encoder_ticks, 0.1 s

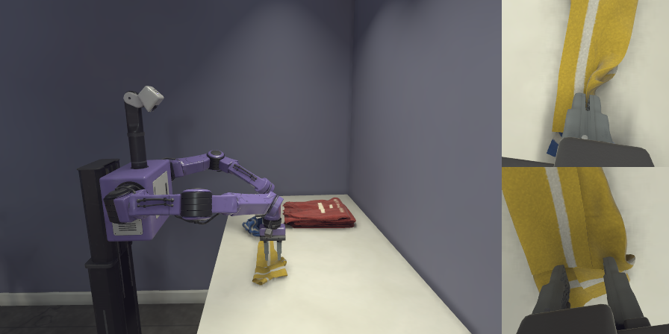R joints 99 27 69 80 -52 -89 -13, 571 -122 858, 0 0 -100, 100 -1 0, 36. L joints 97 44 66 89 -44 -66 -39, 550 142 841, 0 -42 -91, -100 0 0, 2. Torso joints 701. Base. Camera 528 -1280 1456, -2 98 -21, 100 2 -3
3176,2350,2830,2953,1453,1034,1895,36,3156,2543,2800,3057,1548,1302,1603,2,701,0,0,2048

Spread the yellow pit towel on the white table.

3160,2337,2823,2946,1437,1055,1894,36,3156,2543,2801,3057,1548,1301,1602,0,701,0,0,2048
